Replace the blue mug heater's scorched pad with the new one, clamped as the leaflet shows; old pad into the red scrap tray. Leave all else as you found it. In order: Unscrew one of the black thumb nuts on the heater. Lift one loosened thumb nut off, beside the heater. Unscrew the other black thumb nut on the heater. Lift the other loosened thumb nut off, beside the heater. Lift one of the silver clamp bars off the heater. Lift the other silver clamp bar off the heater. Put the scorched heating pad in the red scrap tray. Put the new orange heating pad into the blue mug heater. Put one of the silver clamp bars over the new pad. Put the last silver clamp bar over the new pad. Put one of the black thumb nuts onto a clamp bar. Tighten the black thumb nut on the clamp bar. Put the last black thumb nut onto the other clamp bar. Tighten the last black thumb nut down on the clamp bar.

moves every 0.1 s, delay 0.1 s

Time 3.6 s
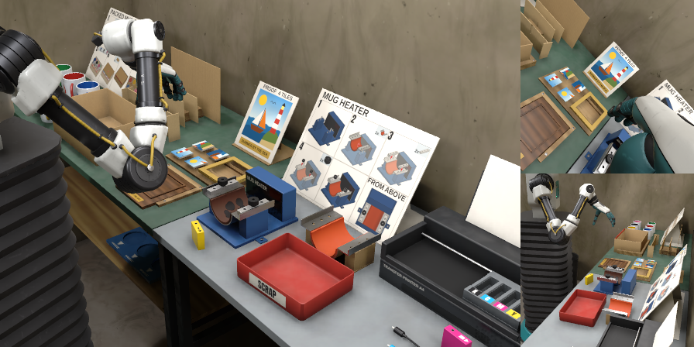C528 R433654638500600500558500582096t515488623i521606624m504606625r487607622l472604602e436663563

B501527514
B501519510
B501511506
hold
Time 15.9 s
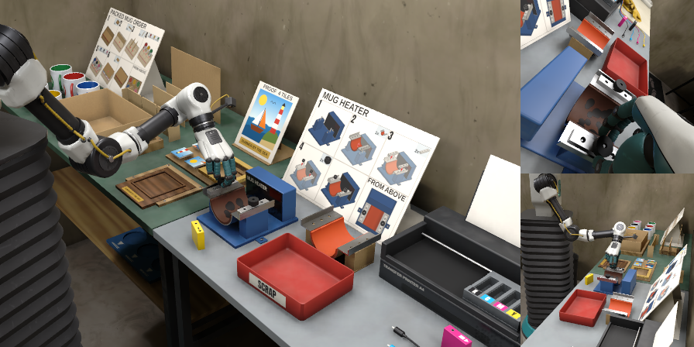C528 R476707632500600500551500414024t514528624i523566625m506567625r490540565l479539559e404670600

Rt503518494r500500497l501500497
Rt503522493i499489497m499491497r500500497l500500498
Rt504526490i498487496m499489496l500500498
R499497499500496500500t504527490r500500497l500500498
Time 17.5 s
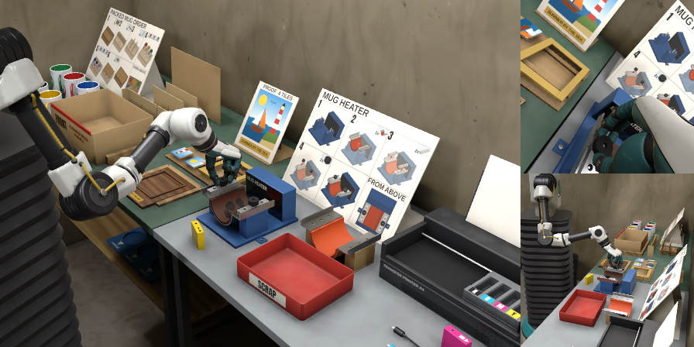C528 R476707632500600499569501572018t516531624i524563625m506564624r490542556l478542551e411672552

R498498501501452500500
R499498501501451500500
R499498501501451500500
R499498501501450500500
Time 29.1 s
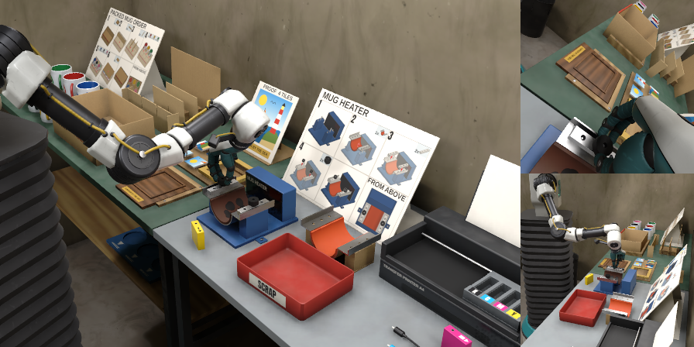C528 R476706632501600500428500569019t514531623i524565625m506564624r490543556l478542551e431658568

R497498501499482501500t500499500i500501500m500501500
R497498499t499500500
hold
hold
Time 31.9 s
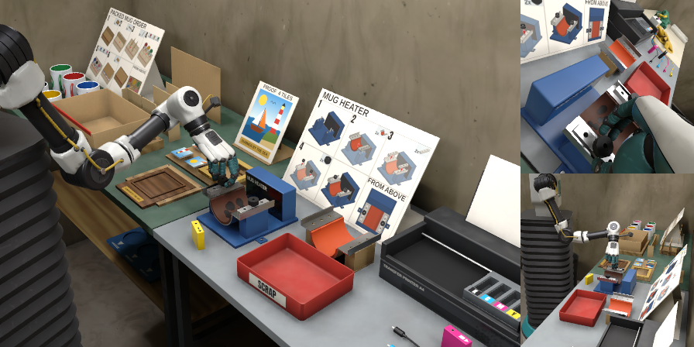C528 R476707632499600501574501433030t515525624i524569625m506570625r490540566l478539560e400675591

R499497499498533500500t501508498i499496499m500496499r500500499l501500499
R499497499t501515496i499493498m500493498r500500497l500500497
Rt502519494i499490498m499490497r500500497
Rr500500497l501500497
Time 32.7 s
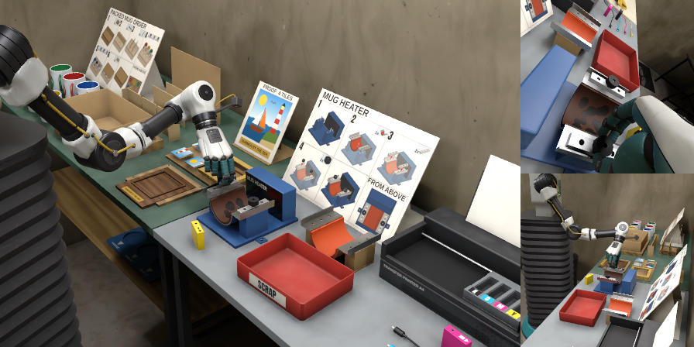C528 R476706633499600500549500413019t516531624i524565625m506565624r490540561l479540555e405669601

R499498499500442499500
R500498499500440499500r500501498l500501498
R500498499500439499500
R500498500500439500500
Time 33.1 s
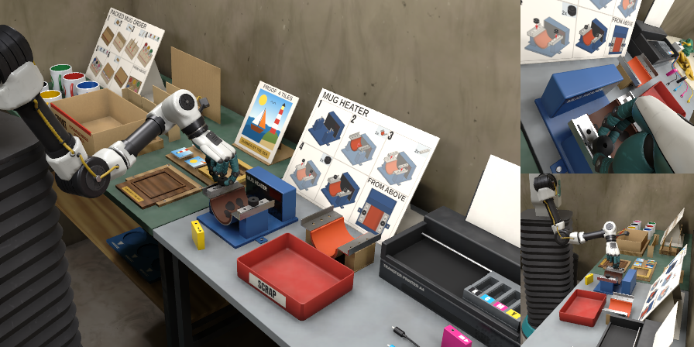C528 R476706632499600500596501473019t516531624i524565625m506565624r490540558l479541552e398677585

R500498500500440500500r499501499l500501499
R500498500501440500500
R499498501501441500500
R499498501501444500500t500518494r500501499
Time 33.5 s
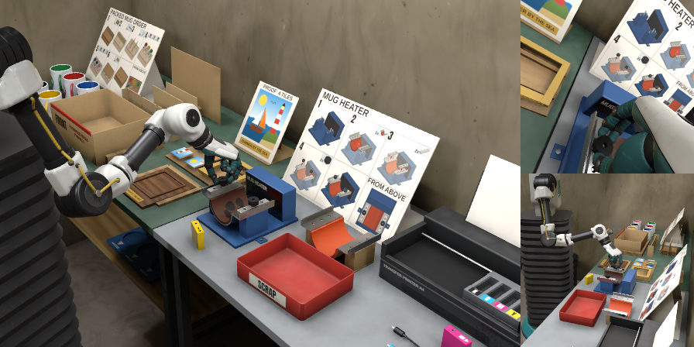C528 R476706632500600499585501553019t517531623i524565625m506565624r490541557l478542551e404676561

R499498501501447500500
R499498501501450500500
R499498501501451500500
R499498501501452501500
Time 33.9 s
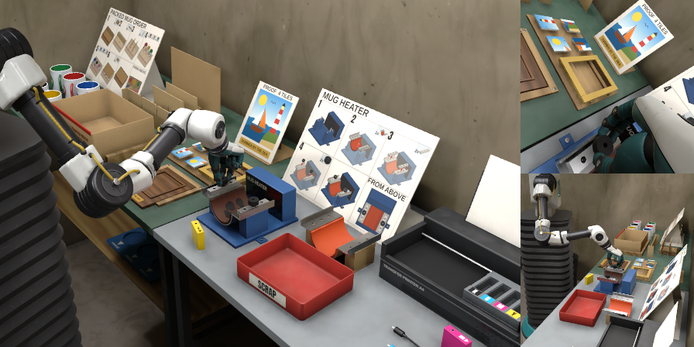C528 R476706632500600499529501596019t516531623i524565625m506565624r490542556l478542551e419665547

R499498501500452501500
R499498501500451501500
R498498501500449500500
R498498501500446500500
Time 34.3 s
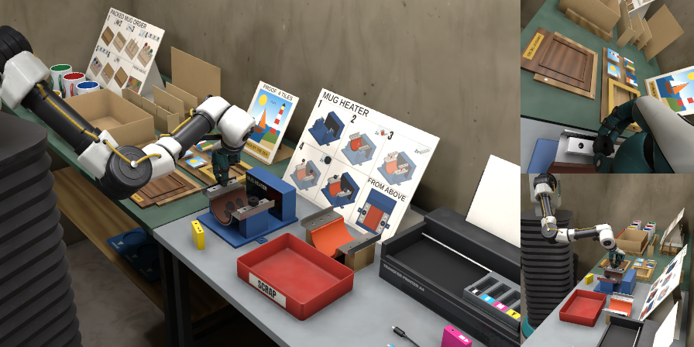C528 R476706632500600499462501593019t515531623i524565625m506565624r490542556l478542551e429659555

R498498501500444500500t501516495r500501499
R497498501500457501500t501508498i499496499m500497499r500501500
R497497501500478501500t500499500i500501500m500501500r500499500
Rr500499500
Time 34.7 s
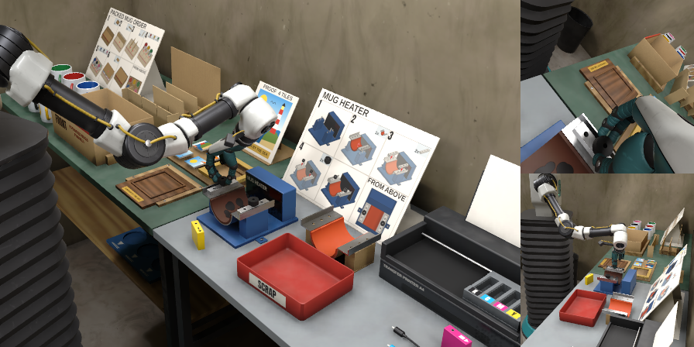C528 R476706632499600501414499550020t516529624i524565625m506565624r490543556l478542551e432656579

hold
hold
Ri500499500m500499500
Rt500504499
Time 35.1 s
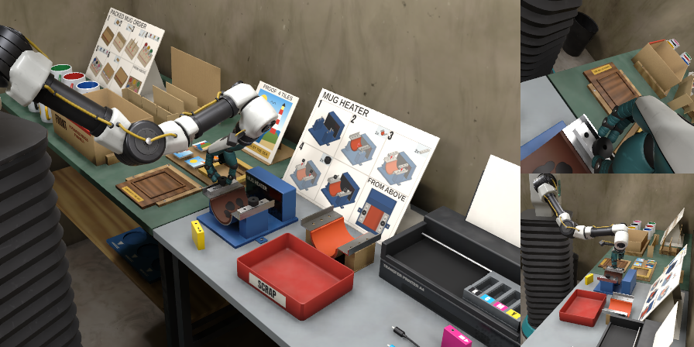C528 R476706632499600500413499549024t516527624i524566625m506566624r490542556l478542551e433655581

R499499500500505499500t500501499i500502500m500502500
R499499500500524499500
R499499499499544499500t499501499
R498498498500553500500
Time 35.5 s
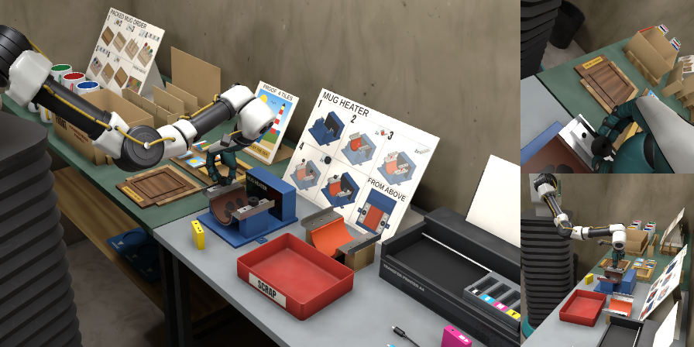C528 R476706633500600500425501566025t516527623i524567625m506567624r490542556l478542551e432656577

R497497499501553500500
R497497500501551500500
R498498501501549500500
R499499501501548499500t501500500
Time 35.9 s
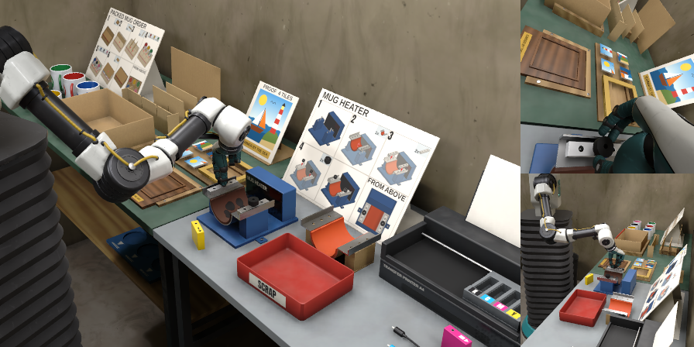C528 R476706632499600499488501599025t515528623i524568625m506568624r490542556l478542551e428660553

R499499501501549499500
R499498501500548499500t501500501
R499498501500550499500
R500499501500553499500t500498500i500501500m500501500r500500503l500499501
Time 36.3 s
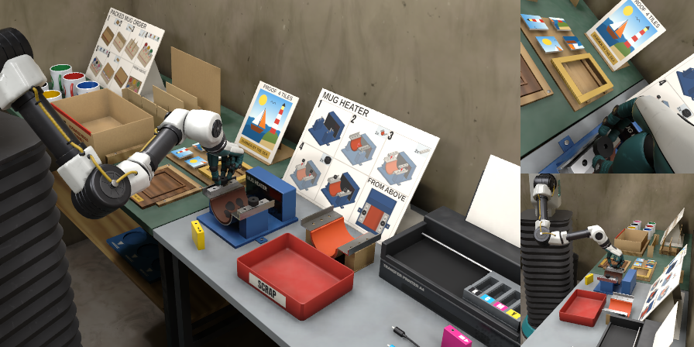C528 R476706632499600500552500586025t516527623i524568625m506568624r490542556l478542551e418666547

R500499500499556499500t500497501m500501501r500499504l500498505
R500499500499558499500
R499499501499560499500m500501501
R499499501499560499500i500501501r500500502l500500503
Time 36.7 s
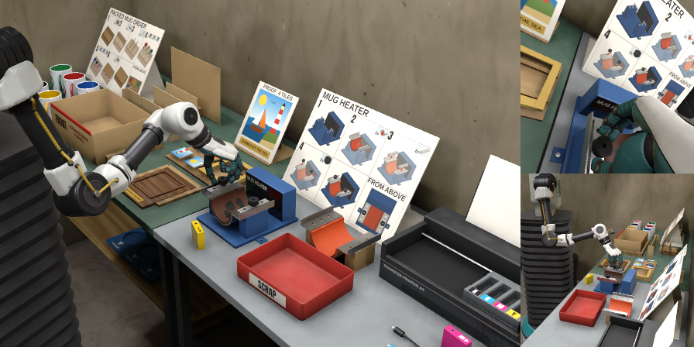C528 R476706632499600501597500525029t515524624i524569625m506569625r490541560l478540555e403677563

R499498501498561500500
R499498500498560500500r500500502
R499498500498560500500t500504499i500498499m500498499r500500504l501499502
R499498500499560500500t500511498i499495499m500495499r500500502l501500500
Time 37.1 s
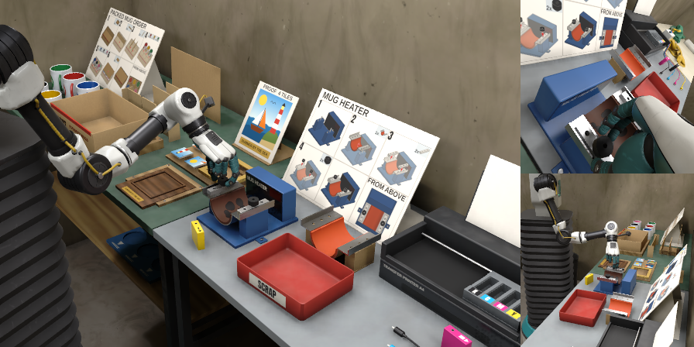C528 R476706632499600501583501444030t515524625i524570626m506569625r490541562l478540558e399677587

R499497500499547499500t500505499i500497499m500498499r500500503l501500501
R499496499498525499500t501510498i499495499m500496499r500500499l500500499
Rt501498501i500500501m500501501r500500502l500500501
Ri500501501
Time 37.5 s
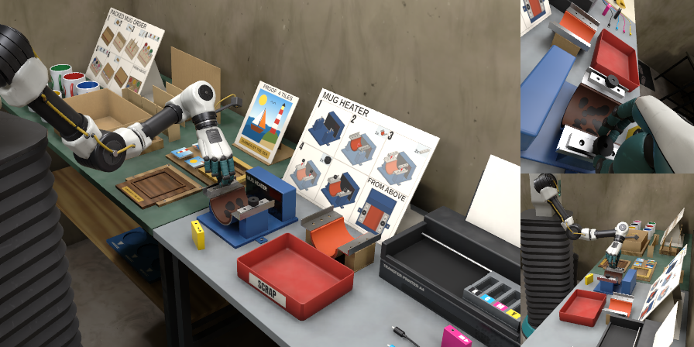C528 R476706633500600500543500410022t514529624i523566625m506566624r490541564l479539558e405669601

R499497499t501506499i500499500m500499500r500500501
Rt502515496i499494498m500494498r500500497l500500498
Rt503522493i499491497m500491496l501500497
R499498500500501500500r500500497
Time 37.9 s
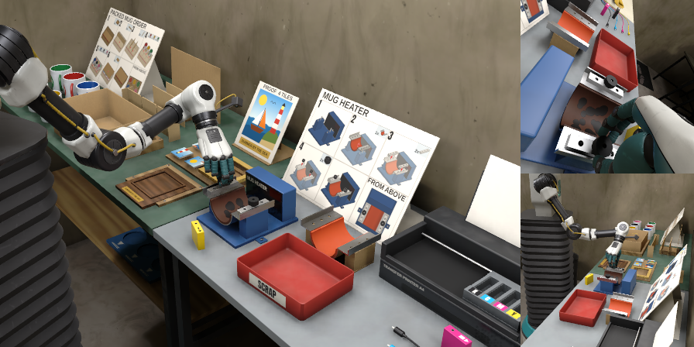C528 R476706632500600500543500410021t515529624i523565625m506565625r490540564l478539558e405669602

R499498499500488500500t502521493i499491498m500491497r500500497l501501498
R499498499501465500500l501500498
R499498499501448500500r500500497l500500498
R499498499500441500500r500500497l500500498
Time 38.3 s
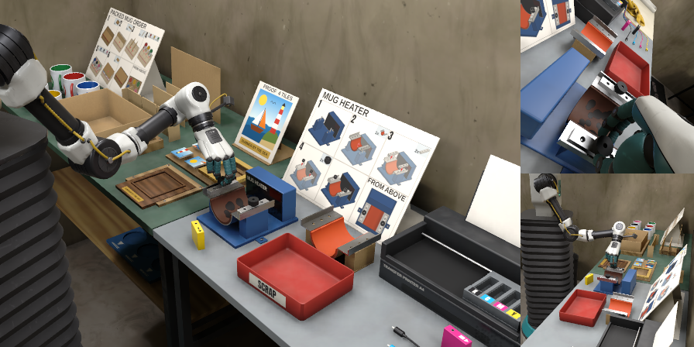C528 R476706632500600500568500427020t515530624i523564625m506564625r490540561l479540555e403672597

R499498499500441500500
R500498500500440500500i499491497r500501497l500501498
R500498500500440499500
R499498500501440499500
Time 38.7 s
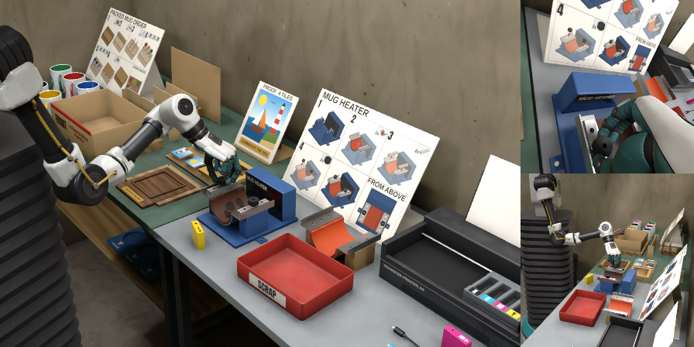C528 R476706632499600499600501501020t515529624i524564625m506564624r491541558l479540553e399679577

R499498501501442500500m499493497r499501499l500501499
R499498501501443501500
R499498501501446501500
R499498501501449501500r500502499
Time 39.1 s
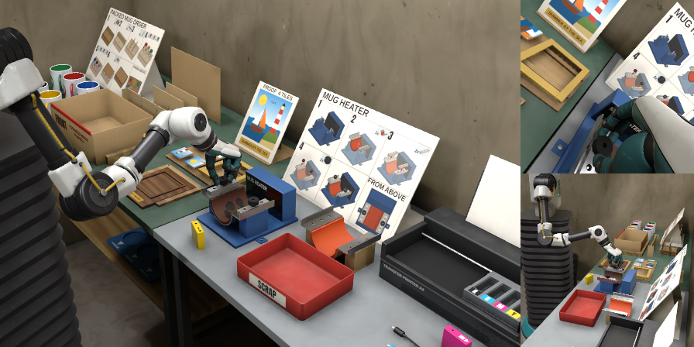C528 R476706632500600499568500573020t515530624i524564625m506564625r490542556l478542552e409673554

R498498501500452501500
R498498501500452501500
R499498501500452501500
R499498501501452501500
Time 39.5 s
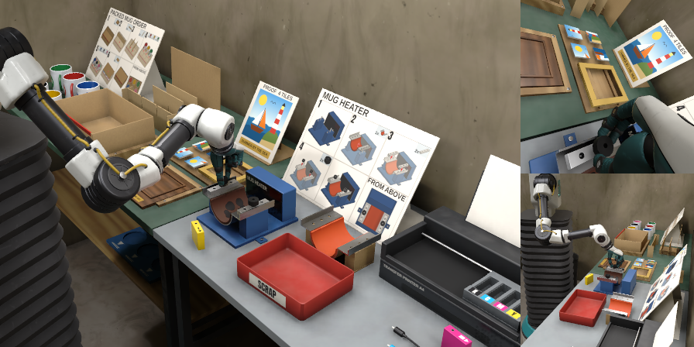C528 R476706632501600499507501600019t515530624i524564625m505564624r490543556l478542551e423662547

R499498501501450501500
R499498501500448501500
R499498501500446500500
R498498501500447500500t501517495i499493498m500493498
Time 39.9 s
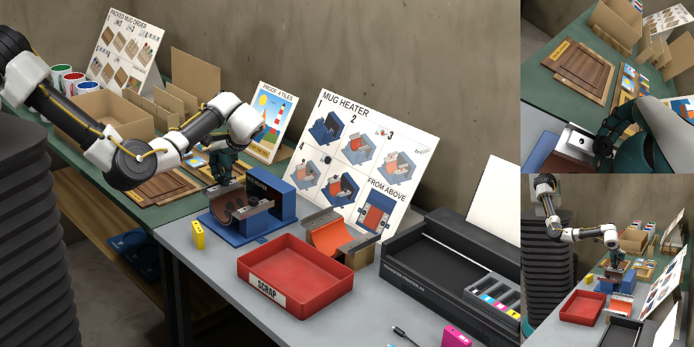C528 R476706632500600500441500581019t515530624i524564625m505564624r490543556l478542551e430659562

R497498501500462500500t500506498i499497499m500498499
Rt500499500i500501500m500501500
R497498500499497500500m500502500
Rt499501500i500501500
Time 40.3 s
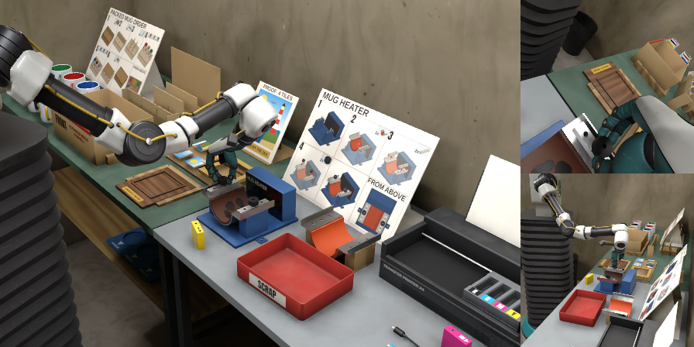C528 R476706632500600501413499549023t515527624i524565625m505564624r490543556l478542551e433655581

hold
hold
R499499499500522499500t500500499i500502500m500502500
R499499499500544499500
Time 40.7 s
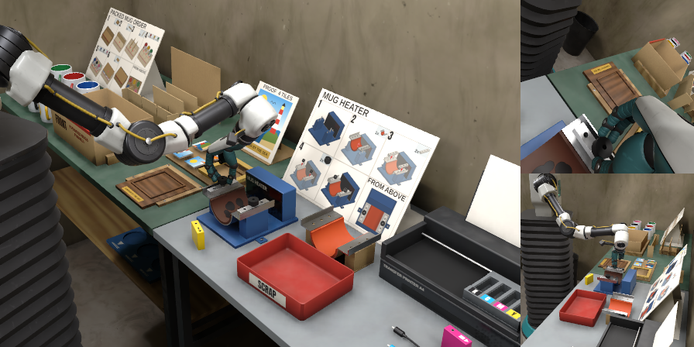C528 R476706633500600500414500551025t515526625i524565625m505566624r490543556l478542551e432655581

R498498497500555500500t500500499i500502500m500502500
R498497499501554500500
R498498500501552500500t500498500i500501500m500501500r500498503l500499502
R498498501501549500500t500498501i500502501m500502501r500499503l501497503
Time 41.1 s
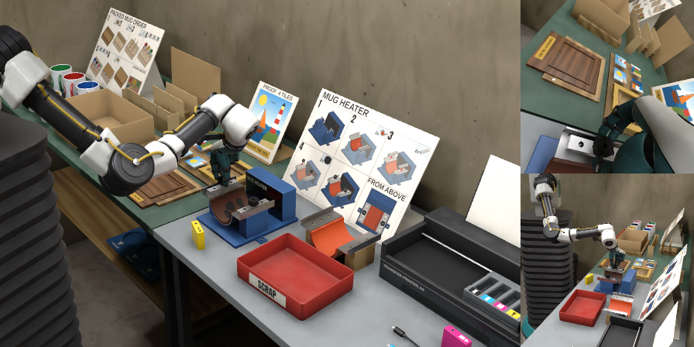C528 R476706632500600499470501595027t515526624i524568625m505568624r490543556l478542551e429659558

R499498501501548500500m501502501r500498506l501498505
R499498501501548499500r500499503l500499503
R499499501500548499500l500500502
R499499501500549499500r500500502l500500502
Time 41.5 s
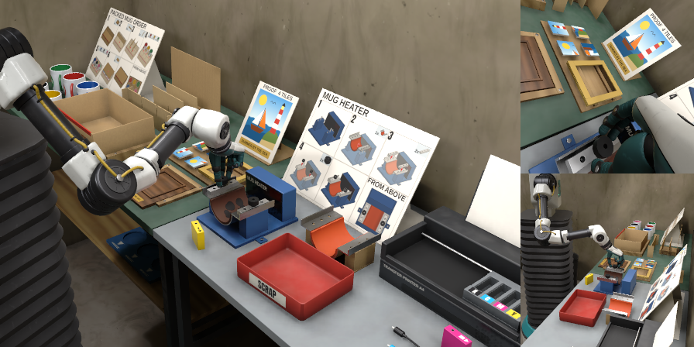C528 R476706632499600500536500593031t515524625i524570626m506570625r490541561l478539556e421663546

R499499501500552499500
R499498501500556499500r500500502
R500498500499558499500r500500502l501500502
R500498500499560499500r500500502
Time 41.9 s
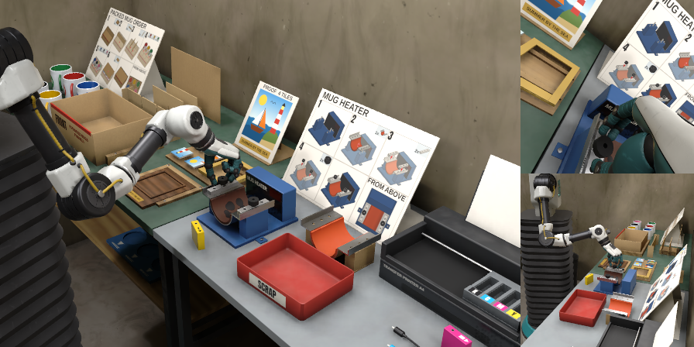C528 R476706632499600501589500545031t515524625i524570626m506570625r490541563l478539558e407675557

R499499501499560499500
R499499501499561500500r500499501
R499498501498560500500r500499501
R499497500498560500500t500504499i500497499m500498499
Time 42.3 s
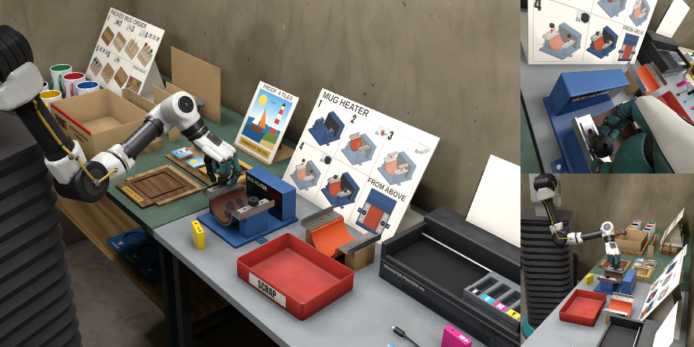C528 R476706632499600502594501465031t515524625i524569626m506570625r490541565l479539559e398678581

R499498500498561500500t501510498i500494499m500495499r500500499l500500499
R499497500499550499500t500504499i500497499m500498499r500500501l499500500
R499496499499528499500t501509498i499496499m500496499r500500498l500500498
R498497499499509500500t502513496i499494498m499495498r500500497l501500497
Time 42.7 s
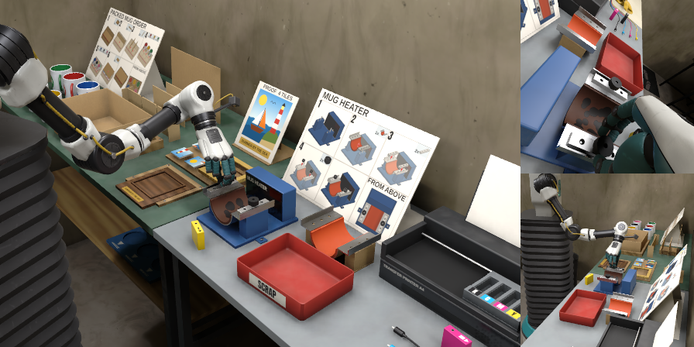C528 R476706633500600501545500411023t514528624i524566625m506567624r490540565l478539559e405670600

Rt502511498i499495499m500496499
Rt502511497r500500497l501501497
Rt502512497i499494499m500496499r500500497
R499498499500489500500t502515495i499492498m500495498l500500498
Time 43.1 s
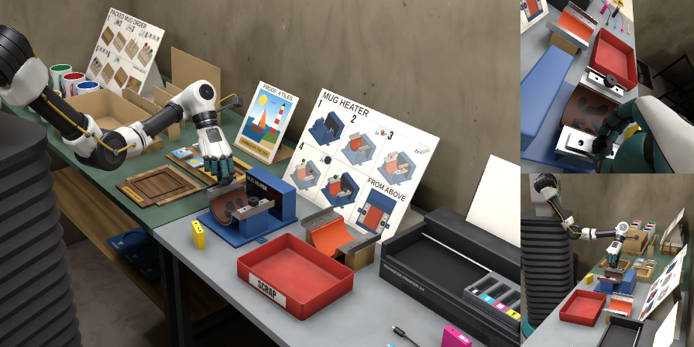C528 R476706633500600500543500410020t515530623i524566625m506565624r490540562l479540555e406669602

R500498499500468500500t502516495m499494498r500500497l500500498
R499498499500450500500t501511497i499494498m500498499l500500498
R499498499500442499500t501512496m500497499r500501497l500501498
R500498499501440499500t502514496i499493498m500496499
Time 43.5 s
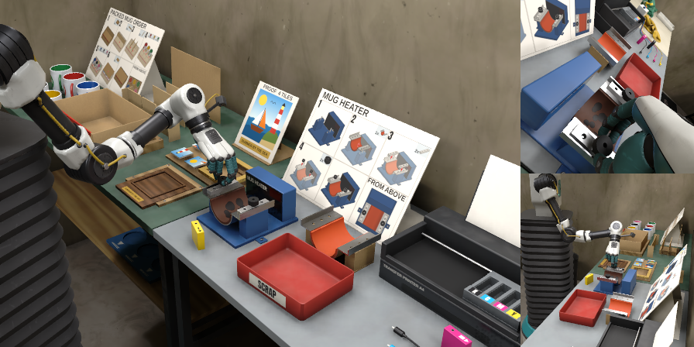C528 R475706632499600500580500439020t515530623i523566625m506565624r491540558l479540553e401674594

R500498499501439500500t502516495i499491498m500495498l500501499
R500498500500439500500r499501499l500501499
R500498501500439499500t501519494i499489497m500494498
R499498501501441500500r499501499
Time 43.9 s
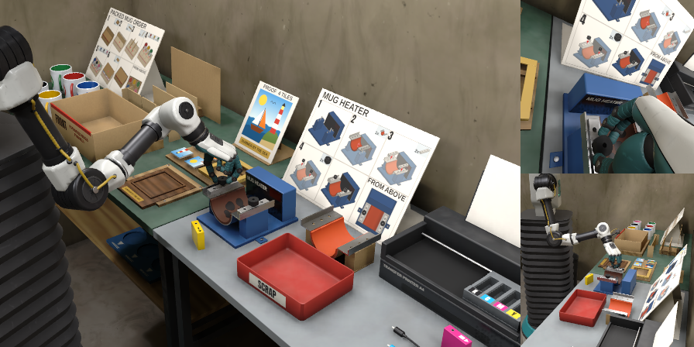C528 R476706632500600499598501519019t516530623i524565625m506564624r490541557l478541551e400679572

R499498501501443500500t500519494r500502499
R499498501501446501500
R499498501501448501500
R499498501501451501500
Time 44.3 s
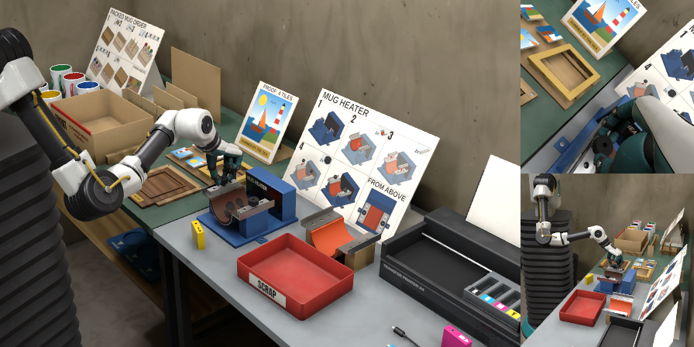C528 R476706632500600499556501583019t515531623i524565625m506564624r490543556l478541551e413670550

R499498501501452501500
R499498501501452501500
R498498501500452501500
R498498501500450500500
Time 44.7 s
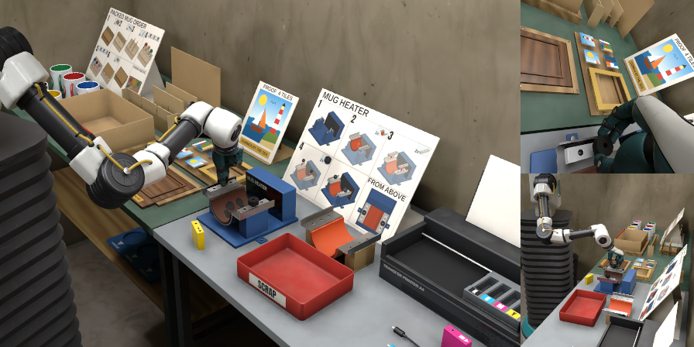C528 R476706632500600499492501600019t514531623i524565625m506564624r490543556l478541551e425660548

R498498501500449500500
R499498501500446500500
R498498501500446501500t503516495i498491498m500494498
R497498501500460501500t501507498i499496499m500498499
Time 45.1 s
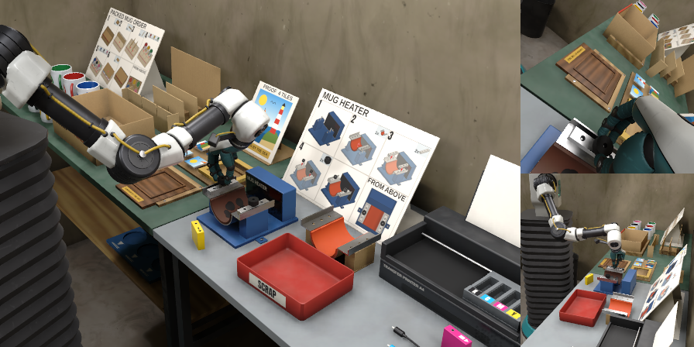C528 R476706632501600500428500569019t514531624i524565625m506564624r490543556l478541551e431658568

Rt500499500i500501500m500501500
Rm500502500
hold
hold
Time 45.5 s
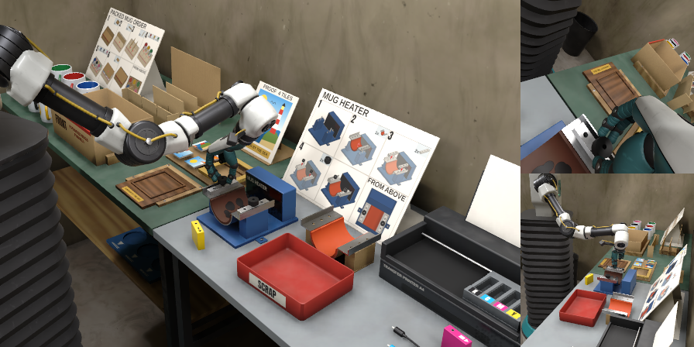C528 R476706632500600500413499549023t515527624i524566625m506565624r490543556l478541551e433655581

Rm500499500
Rt500503499m500499500
R499498500500508500500t499500499i500503500m500502500
R499499499500528499500m500503500
R499499498500546499500i500502500
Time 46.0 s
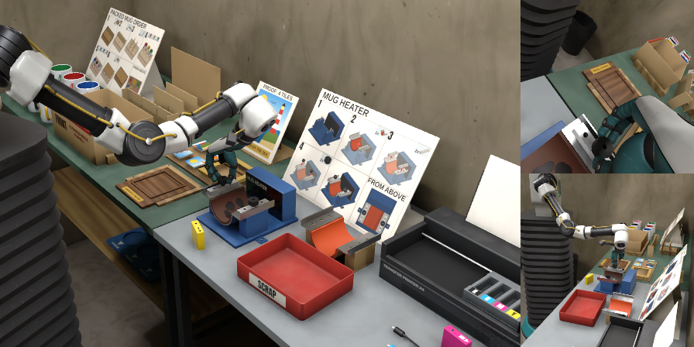C528 R476706633500600500415500552024t514527624i524566625m506565624r490543556l478541551e432655580

R498498498500553500500
R498497499501553500500
R498497501501551500500t501499500r500499502l500499501
R498498501501549500500t501498501i500501500m500501501l501498502
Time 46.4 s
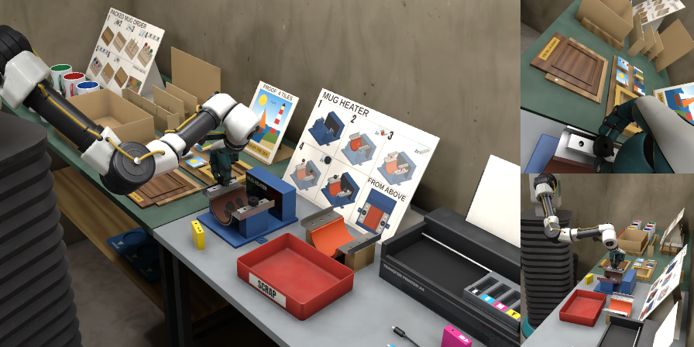C528 R476706632500600499466501594026t513527623i524568625m506568624r490543556l478541551e429659556

R499498501501548499500m500502501r500498506l501498505
R499499501501548499500t501498501r500499504l500500504
R499498501500549499500l500500503
R499498501500550499500r500500502l500500502
